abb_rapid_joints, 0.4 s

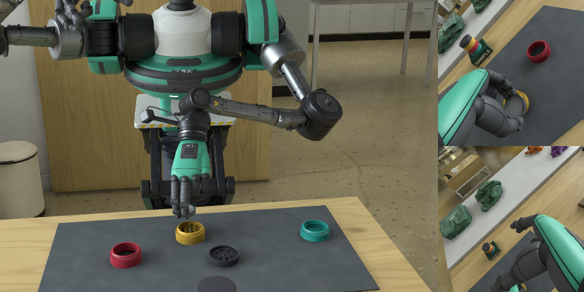R joints 109 59 -52 124 -109 95 -46, 491 -151 455, 55 65 -52, 65 -73 -22, 96, tips 15 -12 123, 24 105 124, 6 106 125, -10 40 66, -22 39 60. L joints 62 24 -65 109 26 -88 60, 508 -15 57, 1 0 -100, -99 15 -1, 38, tips 15 -18 124, 24 -71 125, 6 -72 126, -10 -40 58, -21 -40 52. Torso joints 201. Camera 1527 -17 590, -93 7 -36, 8 100 -1
T_ROB_R: MoveAbsJ [108.8,59.0,-51.7,124.5,-108.6,94.5,-46.4], vmax, fine, tool0;
T_ROB_R: g_MoveTo 96.0;
T_ROB_R: Set_thumb [15.0,-12.3,123.0];
T_ROB_R: Set_index [23.7,105.4,124.3];
T_ROB_R: Set_middle [6.1,106.3,125.3];
T_ROB_R: Set_ring [-9.7,39.9,66.3];
T_ROB_R: Set_little [-21.6,39.4,60.0];
T_ROB_L: MoveAbsJ [62.4,23.8,-65.2,109.2,25.6,-88.4,59.8], vmax, fine, tool0;
T_ROB_L: g_MoveTo 38.3;
T_ROB_L: Set_thumb [15.1,-18.4,124.3];
T_ROB_L: Set_index [23.6,-71.3,125.0];
T_ROB_L: Set_middle [6.3,-72.0,125.5];
T_ROB_L: Set_ring [-9.7,-40.3,57.8];
T_ROB_L: Set_little [-21.2,-40.3,52.4];
Set_torso [201.4];

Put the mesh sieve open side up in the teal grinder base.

T_ROB_R: MoveAbsJ [108.8,58.9,-51.7,124.4,-108.6,94.6,-46.4], vmax, fine, tool0;
T_ROB_R: Set_thumb [14.9,-12.0,123.1];
T_ROB_R: Set_index [23.8,105.4,124.3];
T_ROB_R: Set_middle [5.4,106.3,125.3];
T_ROB_R: Set_ring [-9.7,40.2,66.0];
T_ROB_R: Set_little [-21.5,39.4,59.9];
T_ROB_L: MoveAbsJ [59.6,39.1,-58.4,115.2,33.0,-82.4,52.9], vmax, fine, tool0;
T_ROB_L: g_MoveTo 23.8;
T_ROB_L: Set_thumb [15.2,-33.4,121.3];
T_ROB_L: Set_index [22.6,-63.6,123.4];
T_ROB_L: Set_middle [6.1,-63.3,123.2];
T_ROB_L: Set_ring [-10.1,-42.7,56.0];
T_ROB_L: Set_little [-21.1,-40.9,51.1];
